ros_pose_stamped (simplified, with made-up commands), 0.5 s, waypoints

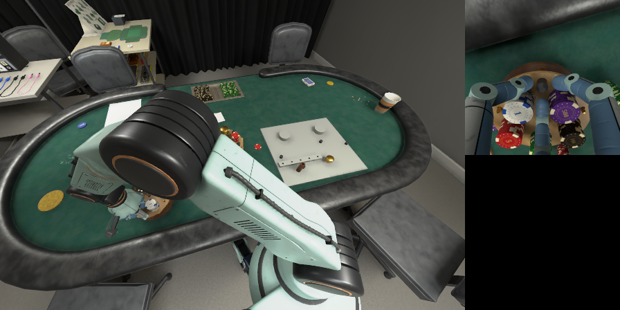R 330 429 865, -1 3 -100, 82 57 1, 29, tips 0 -22 146, 19 11 146, -20 11 147. Base. Camera 39 179 1477, 51 -25 -83, -44 -90 0
pose: {position: {x: 0.3302, y: 0.4293, z: 0.8650}, orientation: {x: -0.465, y: -0.885, z: -0.009, w: 0.011}}
gripper: {position: 0.0285}
thumb: {thumb_x: 0.0000, thumb_y: -0.0219, thumb_z: 0.1465}
index: {index_x: 0.0191, index_y: 0.0112, index_z: 0.1462}
middle: {middle_x: -0.0198, middle_y: 0.0112, middle_z: 0.1467}
base: {forward: 0.0000, left: 0.0000, turn_left: 0.000}

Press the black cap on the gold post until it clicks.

pose: {position: {x: 0.3305, y: 0.4287, z: 0.8724}, orientation: {x: -0.464, y: -0.886, z: 0.000, w: 0.001}}
gripper: {position: 0.0224}
thumb: {thumb_x: 0.0000, thumb_y: -0.0169, thumb_z: 0.1465}
index: {index_x: 0.0151, index_y: 0.0092, index_z: 0.1462}
middle: {middle_x: -0.0151, middle_y: 0.0081, middle_z: 0.1467}
base: {forward: 0.0001, left: -0.0001, turn_left: 0.000}
